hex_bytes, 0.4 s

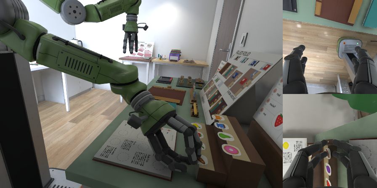R 114 236 266, 62 53 -57, -55 82 16, 13, tips 18 -15 146, 18 14 147, -18 14 146, -18 -14 146. L -56 57 903, 0 100 0, -15 0 -99, 126, tips 18 74 147, 18 -74 147, -18 -74 147, -18 74 147. Base. Camera 284, 2 33 94, 100 -5 0

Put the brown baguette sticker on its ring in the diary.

7FD7E580F800800800F088008278018007CB8038007D57FE80082B7FE800800800800800800000800800800800800800800800800800800800800800800
